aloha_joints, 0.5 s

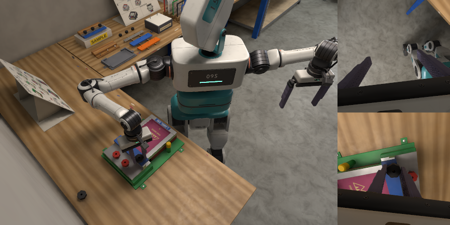R joints 76 73 -68 119 -90 99 -158, 381 -338 110, 1 0 -100, 39 -92 0, 38. L joints 157 78 -117 123 123 -115 49, 280 349 288, 0 0 -100, 0 -100 0, 128. Torso joints 375. Base. Camera 932 -223 1026, -66 3 -75, 7 100 -2
[2.733, 1.359, -2.038, 2.140, 2.151, -2.004, 0.856, 1.00, 1.320, 1.280, -1.183, 2.075, -1.567, 1.728, -2.766, 0.29, 0.375, 0.000, 0.000, 0.000]

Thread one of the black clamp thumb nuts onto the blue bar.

[2.734, 1.358, -2.037, 2.140, 2.153, -2.004, 0.857, 1.00, 1.306, 1.285, -1.172, 2.080, -1.573, 1.728, -2.374, 0.22, 0.375, 0.000, 0.000, 0.000]
